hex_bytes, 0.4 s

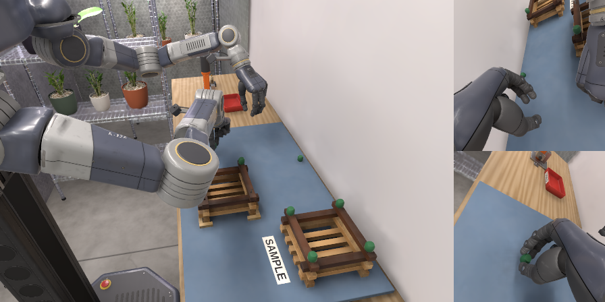R -58 528 781, 0 100 0, 9 0 100, 11, tips 15 32 125, 24 58 126, 6 59 126, -10 40 66, -22 39 59. L 64 439 849, -1 100 0, -65 0 76, 27, tips 15 -26 125, 24 -68 125, 7 -67 125, -10 -40 66, -21 -39 60. Base. Camera 586, -2 58 81, 100 3 0

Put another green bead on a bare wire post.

7E152156B800800800FFF7F38157F97FC7F48038008008008017FF7D280380B7D18047FE7FE800800800B8A800800800800800800800800800800800800800800800800800800
